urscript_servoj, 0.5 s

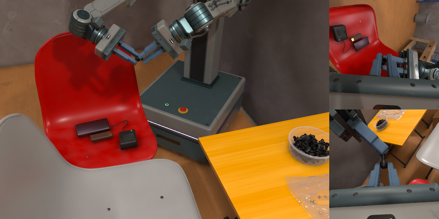R joints 16 -9 71 53 -96 111, 530 26 207, -16 87 -46, 92 -4 -40, 15. L joints -1 -6 100 39 -71 28, 538 66 226, 44 -66 -61, 33 -51 80, 11. Torso joints 722. Camera 1276 560 716, -68 -39 -62, -49 87 0
servoj([0.2869, -0.1553, 1.2414, 0.9336, -1.6717, 1.9337]) # right
rq_move(220) # right
servoj([-0.0115, -0.0996, 1.7507, 0.6842, -1.2391, 0.4881]) # left
rq_move(230) # left
set_torso([0.722])

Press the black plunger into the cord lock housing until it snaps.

rq_move(255) # right
servoj([-0.0140, -0.1093, 1.7481, 0.6756, -1.2368, 0.4831]) # left
rq_move(255) # left
